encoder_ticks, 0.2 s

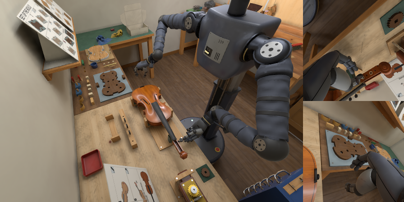R joints 6 79 -46 133 5 -80 106, 388 -395 943, 13 -11 -99, 77 -62 17, 41, tips 15 19 125, 24 75 126, 7 75 125, -10 40 66, -22 39 60. L joints 47 44 -125 122 -29 -86 -62, 369 187 877, 100 -4 0, 0 0 100, 14, tips 16 -33 124, 23 -62 125, 7 -61 125, -10 -42 57, -22 -41 52. Torso joints 807. Base. Camera 679 466 1610, -27 -63 -73, -89 44 -6
2118,2941,1526,3556,2110,1140,3254,41,15,19,125,24,75,126,7,75,125,-10,40,66,-22,39,60,2588,2548,623,3439,1716,1072,1347,14,16,-33,124,23,-62,125,7,-61,125,-10,-42,57,-22,-41,52,807,0,0,2048

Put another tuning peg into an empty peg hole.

2118,2940,1526,3555,2109,1140,3253,41,15,18,125,24,75,126,7,75,125,-10,40,66,-21,39,60,2577,2547,616,3443,1703,1059,1350,16,16,-32,124,23,-62,125,6,-63,125,-10,-41,63,-21,-40,56,808,0,0,2048
